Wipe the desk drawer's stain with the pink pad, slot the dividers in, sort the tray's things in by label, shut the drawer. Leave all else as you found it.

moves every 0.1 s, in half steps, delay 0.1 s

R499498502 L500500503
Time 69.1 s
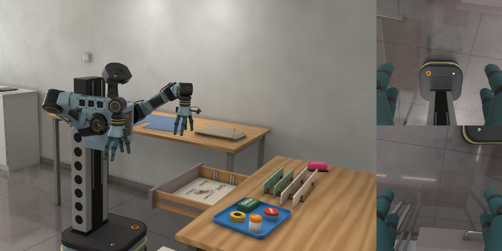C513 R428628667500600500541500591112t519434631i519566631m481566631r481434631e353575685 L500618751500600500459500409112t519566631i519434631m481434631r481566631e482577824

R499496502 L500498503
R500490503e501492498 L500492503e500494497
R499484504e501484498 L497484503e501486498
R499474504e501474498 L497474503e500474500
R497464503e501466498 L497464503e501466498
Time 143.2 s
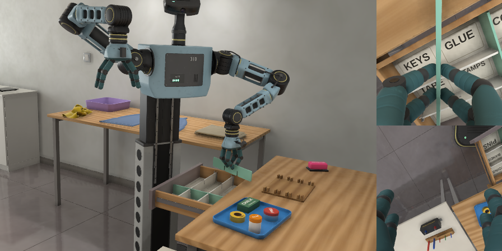C513 R444539575500600500585500552112t519434631i519566631m481566631r481434631e392486632 L552635664504600497420501441000t519507631i519492631m481492630r481507630e606547704

L427516543497450500500i500524486
L431516541497450500500
L439516538497456500500
L450514531497462500500
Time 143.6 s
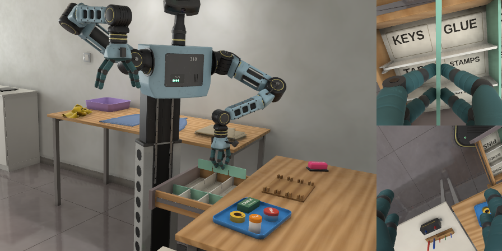C513 R444539575500600500585500552112t519434631i519566631m481566631r481434631e392486632 L542637670505600497436501423000t519507631i519492631m481492630r481507630e603554702

L466508521
L481504513
L492500506500494500500
L497500503
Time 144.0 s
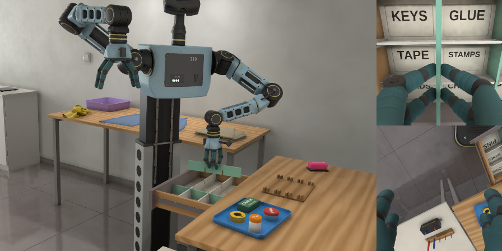C513 R444539575500600500585500552112t519434631i519566631m481566631r481434631e392486632 L536639674506600496450500414000t519507631i519492631m481492630r481507630e600560702

hold
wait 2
Lt500484492m500520490r500483491
L502504501501500498500
L504512498505500494500
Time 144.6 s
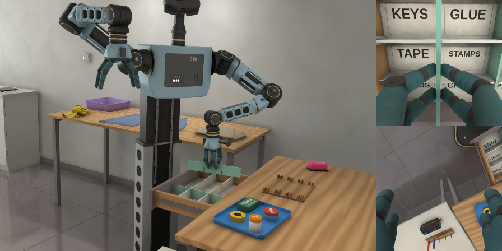C513 R444539575500600500585500552112t519434631i519566631m481566631r481434631e392486632 L536639674506600497450500413000t519507631i519492631m481492631r481507630e600560702

L504522498508500494500
L503530500
L500532503
L495532506
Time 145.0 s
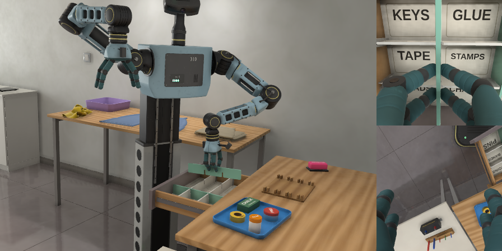C513 R444539575500600500585500552112t519434631i519566631m481566631r481434631e392486632 L536644673509600500450505413000t519507631i519492631m481492631r481507630e598562699

L495530506
L496530505500500503500
L500534503502500504500
L504540501504500508500i500525485
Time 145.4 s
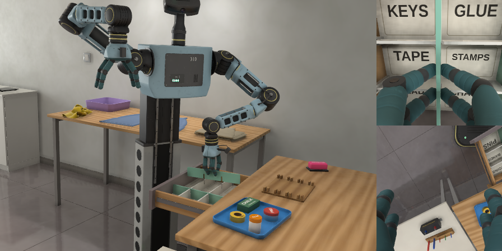C513 R444539575500600500585500552112t519434631i519566631m481566631r481434631e392486632 L536649674508600501451505413000t519507631i519492631m481492631r481507630e596564699

L506548500505500510500
L506556500505500510500
L506556500
L504550501e488512495
